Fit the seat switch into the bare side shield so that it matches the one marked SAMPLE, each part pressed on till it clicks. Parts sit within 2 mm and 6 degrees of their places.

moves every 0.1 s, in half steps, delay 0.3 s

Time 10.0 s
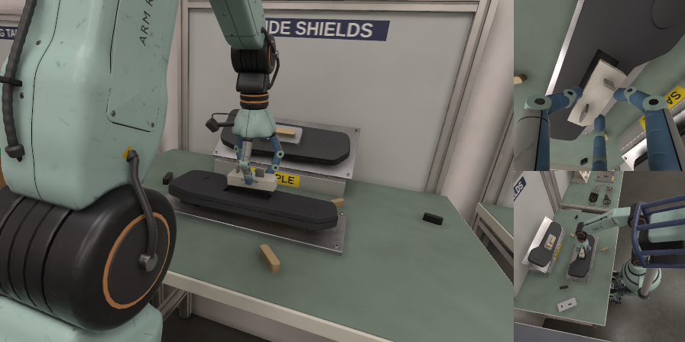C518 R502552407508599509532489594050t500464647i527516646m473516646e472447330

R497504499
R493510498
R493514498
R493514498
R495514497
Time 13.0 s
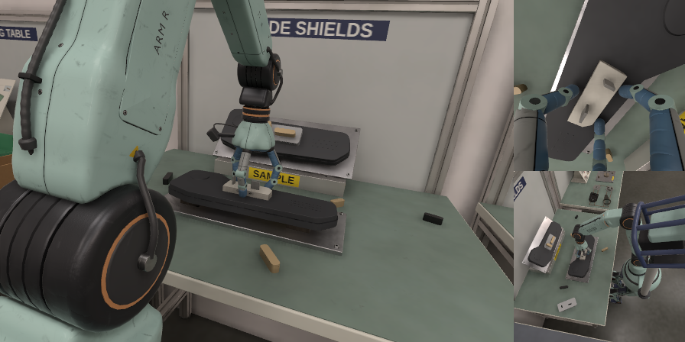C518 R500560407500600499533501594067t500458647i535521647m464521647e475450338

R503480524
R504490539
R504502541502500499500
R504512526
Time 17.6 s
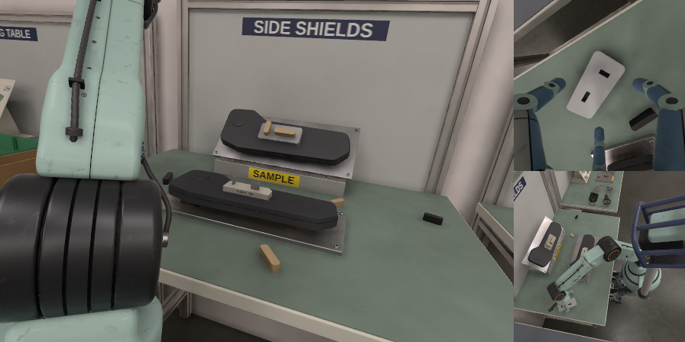C518 R411566444500600500597500524108t500437647i554531647m446531647e446472371

R496532501t500505500i496498500m508496500
R498528501t500504500i496498500m504498500
R500520500t500505500i496498500m503498500
R500510500t500499499i494497499m505497499
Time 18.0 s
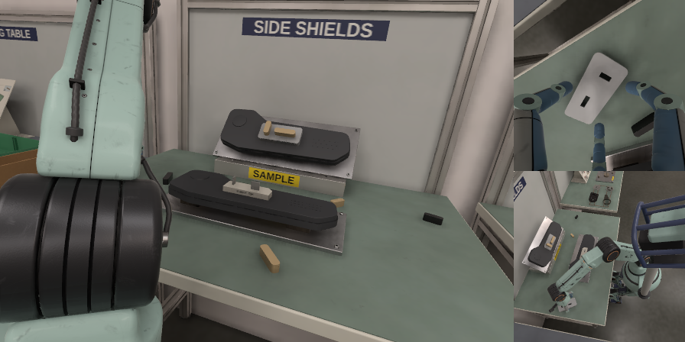C518 R411570444500600499597500524086t500449647i544525647m456525647e445473372

Rt500503499i490494498m510494498
Rt500503500i498499500m502499500
Rt500508500i496497500m504498500
Rt500509499i495497499m505496499
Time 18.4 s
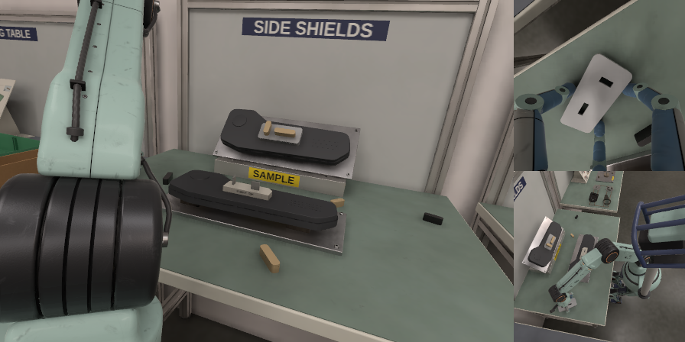C518 R411574444500600500597500524076t500451646i539522646m462522646e444475373

Rt500506499i497497499m503496499
Rt500504500i499498500m500497500
Rt500503500i501498500m499498500
Rt500502500i501499500m499499500
Ri502500500m499500500
R500496500t500503500i500499500m500499500
R500472500t500505500i498497500m502497500
R500444500t500505499
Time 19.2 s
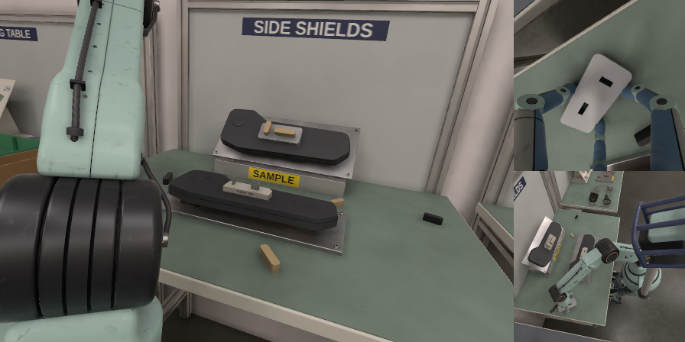C518 R411574444500600500597500524071t500453647i536522646m464522646e444475373

R500432500t500507499i496496499m504496499
R498436501
R498460501
hold
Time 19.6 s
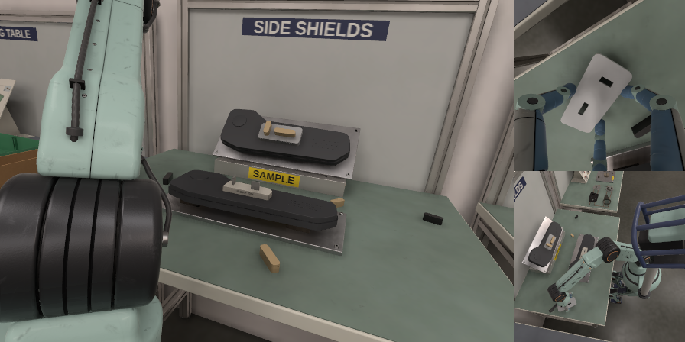C518 R411568444500600500597500524071t500454647i536522646m464522647e445473371

hold
R500500500
R502498499500498500500
R513494494500494500500
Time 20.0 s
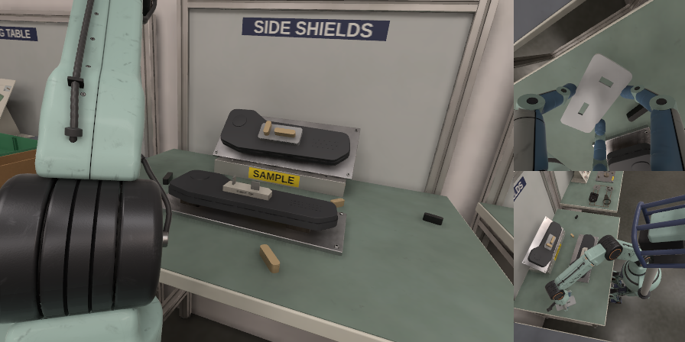C518 R410559444500600500597500524070t500454647i535522646m465522646e446471369

R530488489500490500500
R556476478500484500500
R576466470500476500500
R589460462500472500500
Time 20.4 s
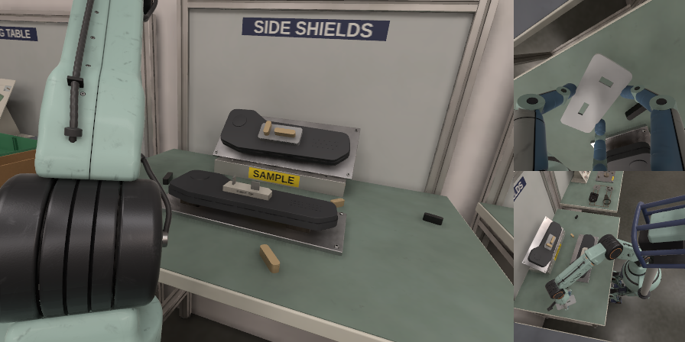C518 R412558443500600500596500527070t500454647i535522646m465522646e446470368

R594458460500470500500
R597458461497470499500
R595460462497470499500
R593464462497470499500
